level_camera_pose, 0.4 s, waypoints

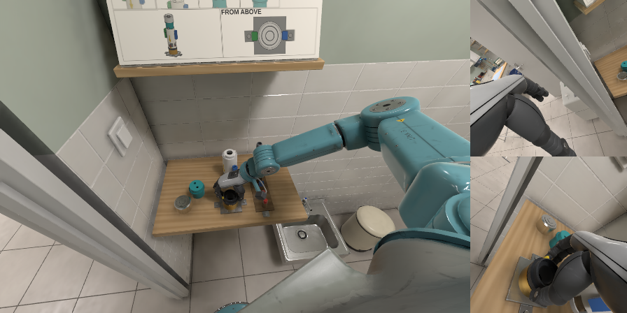R -18 552 343, 0 100 -2, -98 1 22, 53, tips 15 12 124, 22 80 125, 4 80 125. L -366 97 -18, 0 100 0, 47 0 -88, 96, tips 15 12 123, 21 -106 124, 4 -106 125. Base. Head -28 45. Camera 605, 0 71 70, 100 0 0
R495638336500600498402501522053t500500500i500500500m500500500 L408524246500600500547500412096t500500500i500500500m500500500 B500500500 E500500

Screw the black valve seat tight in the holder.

R496638337500600499437500578038t501511499i499492499m500494499
